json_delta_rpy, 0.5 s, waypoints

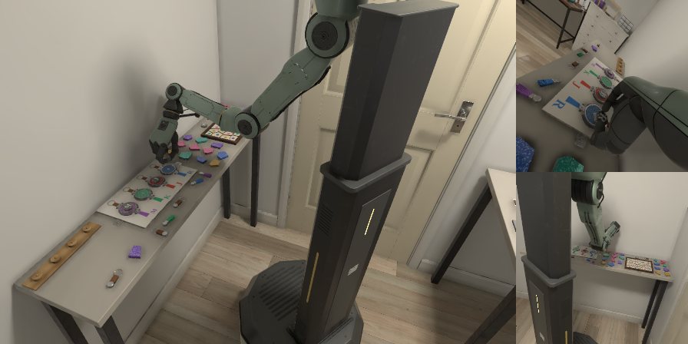R 521 339 43, -3 6 -100, -53 85 6, 14, tips 23 33 129, 23 78 131, 8 54 76, -13 52 67. Base. Camera -522 680 787, 64 -48 -60, -58 -81 3

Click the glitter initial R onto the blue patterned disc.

{"arm": {"position": {"x": -11.9, "y": 13.9, "z": -17.7}, "rotation": {"roll": 0.0, "pitch": 0.0, "yaw": 8.7}, "grip": 0.00, "thumb": {"thumb_x": -0.9, "thumb_y": 6.3, "thumb_z": -3.0}, "index": {"index_x": 1.2, "index_y": -8.1, "index_z": -3.5}, "middle": {"middle_x": 0.0, "middle_y": 0.1, "middle_z": 0.0}, "ring": {"ring_x": 0.0, "ring_y": -0.7, "ring_z": 0.6}}}
